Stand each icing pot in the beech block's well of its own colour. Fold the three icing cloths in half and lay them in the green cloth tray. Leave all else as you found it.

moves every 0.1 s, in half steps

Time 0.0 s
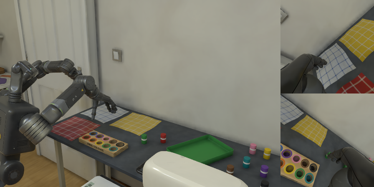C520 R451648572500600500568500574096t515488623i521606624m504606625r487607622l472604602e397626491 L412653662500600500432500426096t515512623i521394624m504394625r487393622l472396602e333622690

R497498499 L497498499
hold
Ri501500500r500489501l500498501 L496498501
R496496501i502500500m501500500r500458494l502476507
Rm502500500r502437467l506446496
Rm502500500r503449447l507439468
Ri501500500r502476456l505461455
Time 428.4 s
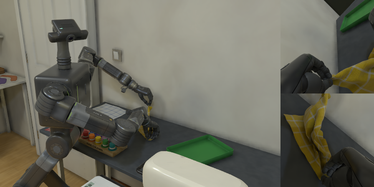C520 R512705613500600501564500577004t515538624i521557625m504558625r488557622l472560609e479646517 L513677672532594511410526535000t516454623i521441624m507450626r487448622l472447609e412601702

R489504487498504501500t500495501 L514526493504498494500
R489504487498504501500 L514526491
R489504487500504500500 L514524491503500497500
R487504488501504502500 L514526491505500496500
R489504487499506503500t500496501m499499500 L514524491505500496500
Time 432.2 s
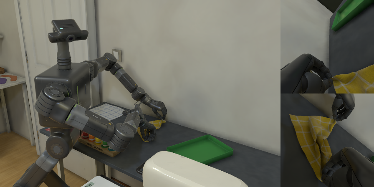C520 R508705609500600500568500573000t515542623i521555624m504554624r488551622l472553609e477649513 L535696660534592517412525540000t516454623i520441624m507450626r487448622l472447609e446611699

R499496496t500493501i500505501m500505501r500506500l500506500 L499510498t500492495i500502499m497498499r500491501l499491501
R499494496t500490502i500508501m500509501r500511500l500509500 L499510496t499514500i500493501m497485499r500487500l499488501
Rt500490501i500508501m500509501r500507499l500511500 L499504496t498522501i500489502m499484500r500483500l500486500
Rr500509500l501507500 Lt498526502i500489501m499486499r500489499
Rl501505500 Lt499514501i500494501m499491500r500493500l501492499
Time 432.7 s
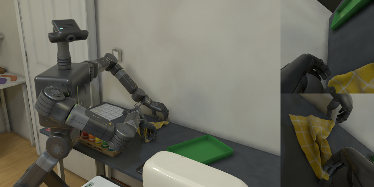C520 R508705608500600500569500573018t515530624i521564626m504564625r488562621l472565609e478649512 L535698660534592517412525540029t515476624i521430625m504433625r487431622l472431610e447612699

Lt500504500i500499500
Lr500499500
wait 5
L498496501
hold
L499496498
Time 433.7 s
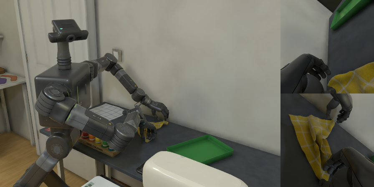C520 R508705608500600500569500573019t515530624i521564626m504564625r488565622l473566609e478649512 L535698660534592517412525540032t515477624i521430625m503429625r487429622l472427609e447612699

hold
hold
R499496498t500499500i500501500m500501500l500501500 L497490499i500499500r500499500l500499500
R499492498t500498500i500502500m500502500r500502500l500502500 L495484498t500502500i500498500m501498500r500498500l500498500
R499486498 L495474498
R497484499t500497500i500502500m500502500r500502500l500502500 L493466498t500503500i500497500m500497500r500497500l500497500
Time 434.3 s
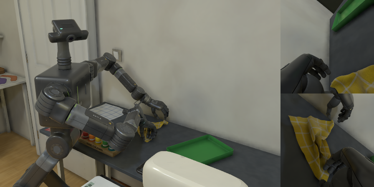C520 R508703608500600500568500573023t515528624i521566626m504566625r488567622l473568609e478649512 L534694660534592517412525540036t515478624i521428625m504428625r487427622l472425609e445611699

R499480498t500497500i500503500m500503500r500502500l500503500 L489460500501498502500t500503500
R499476498r500502500 L487458498499496503500
R499474498500502500500t500496500i500504500m500504500r500504500l500504500 L480466497495492504500
R499474498t500497500i500502500m500502500r500503500 L471478497494488506500m500499500r500499500
R502476499500502500500t500496500i500503500m500503500r500503500l500504500 L468488499493486509500
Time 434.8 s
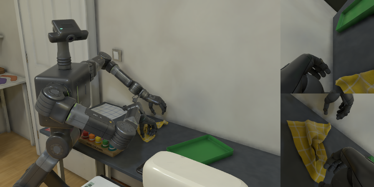C520 R508697608500600500569500572031t515523624i521570626m504570625r487571622l473573609e479646512 L529686660529594516408523533040t515481624i521426625m504426625r487425622l472424609e437610701

R504480499500504500500r500502500l500502500 L468492499493486509500
R504480499500506500500i500502500m500502500r500502500l500502500 L467492497490484508500
R504480499500506500500t500498501i500502500m500502500r500502500 L465494497490484508500i500499500l500499500
R504482499500508500500l500501500 L465494497493484509500
R506484498500508500500t500499500l500501500 L467494497493484509500
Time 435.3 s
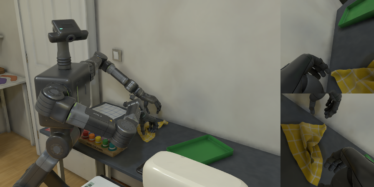C520 R510692608500600499574501568038t515520625i521573626m504573625r487574622l473575609e480645513 L520685659520597511403518518041t515481624i521425625m504425625r487425622l472423609e430609702

R506486500500508500500i500501500m500501500l500501500 L467494497491484510500
R506484500500510500500t500499500i500501500m500501500r500501500l500502500 L468494499491486510500
R506484500500510500500t500499500 L466492499491484510500
R506484498500508500500t500499500i500501500m500501500r500501500 L465492497491484510500
R506486498500508500500t500499500 L469494496493486509500e472504499
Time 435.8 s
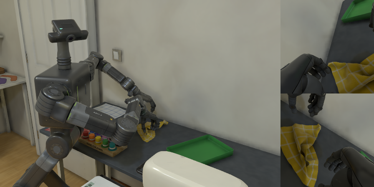C520 R511689609500600499579501562040t515519625i521574626m504574626r487575622l472577609e480643514 L510684659510599505401510502041t515481624i521425625m504425625r487425622l472423609e424609703

R506486498500508500500m500501500r500501500l500501500e505490507 L473494497494488506500e475508500
R506488498500506500500e505488507 L476494498494488506500
R504490499500504500500 L480496498496490506500
L487498498497494503500
R501496497500502500500 L493498498497496503500
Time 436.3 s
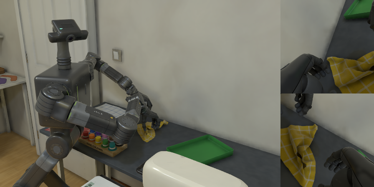C520 R512687609499600499581501558041t515519625i521575626m504575626r487576622l472578609e481642515 L505683659506600501400506493041t515481624i521425625m504425625r487425622l472423609e419610703

hold
L499498498
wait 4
R501498497
hold
hold
hold
R500504500 L499502496
R499510503502498499500 L497508497
R497516503502494499500 L496518495501498502500
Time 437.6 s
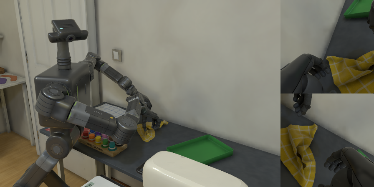C520 R513688609500600500581500558041t515519625i521575626m504575626r487576622l472578609e481642516 L505684659505600500400505493041t515481624i521425625m504425625r487425622l472423609e419610703

R498520505500492500500t500501500m500499500r500499500l500499500 L493526492501496502500r500501500l501501500
R496528508500490500500 L492532490501494502500i500501500
R493532511500488500500i500499500 L490538489499494504500i500501500
R494534508500488500500l500499500 L490540489499494504500t500496500i500502500m500501500
R494532508500488500500m500499500r500499500 L490536489t500499500i500501500
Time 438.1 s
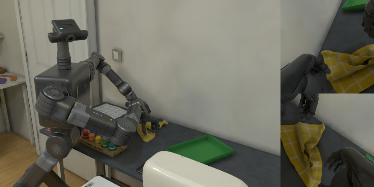C520 R512695612500600499575501566039t515520625i521574626m504574626r487575622l472577609e479645517 L502693657502600500401502488040t515480624i521426625m504425625r487426622l473424609e426610703

R496526506500490500500 L490530491501496502500t500497500i500502500
R496518506502492499500 L494524494t500501500i500499500
R497514503 L496516495501498502500i500499500
R498508501500498500500 L496510495501498502500i500499500
R498502501
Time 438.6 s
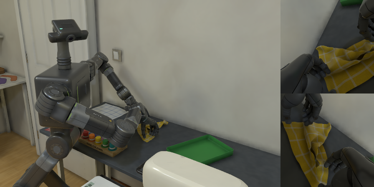C520 R511701613500600500571500570039t515520625i521574626m504573626r487574622l472576609e478647518 L501700655500600501401500485038t515480624i521426625m504426625r487426622l473424609e432610702

hold
hold
hold
R501508497 L499506498
R501516497 L499516498
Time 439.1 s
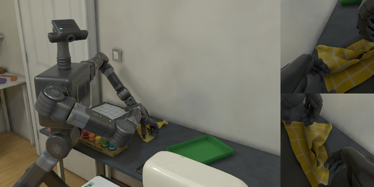C520 R511702613500600500571500570039t515520625i521574626m504573626r487574622l472576609e478648518 L500701655500600501401500485039t515480624i521426625m504426625r487426622l473424609e432610702

R499518498 L499518498
R499516498 L501516497
hold
R499502498 L499502498
Rt500501500
Rm500501500
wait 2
Ri500500499
hold
L501498497
